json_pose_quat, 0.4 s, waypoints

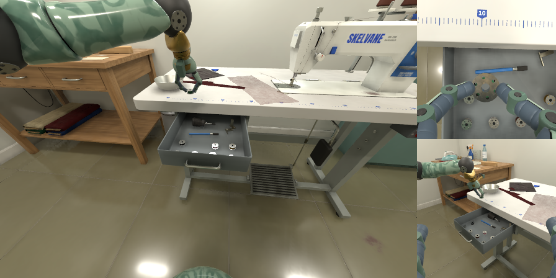R 367 -95 356, -7 99 -7, 100 8 4, 83, tips 0 -49 96, 0 49 97. L 295 417 170, 29 27 -92, 68 -73 0, 15, tips 0 12 96, 0 -13 96. Camera 88 68 308, 48 61 -62, 78 -62 0
{"right": {"position": [0.367, -0.095, 0.356], "rotation": [0.491, -0.488, -0.545, -0.473], "gripper": 0.083, "thumb": [0.000, -0.049, 0.096], "index": [0.000, 0.049, 0.097]}, "left": {"position": [0.295, 0.417, 0.170], "rotation": [0.075, -0.911, -0.360, -0.189], "gripper": 0.015, "thumb": [0.000, 0.012, 0.096], "index": [0.000, -0.013, 0.096]}}

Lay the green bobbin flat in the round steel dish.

{"right": {"position": [0.367, -0.094, 0.356]}, "left": {"position": [0.324, 0.577, 0.176], "rotation": [0.094, -0.869, -0.449, -0.185], "gripper": 0.000, "thumb": [0.000, 0.003, 0.092], "index": [0.000, 0.002, 0.089]}}
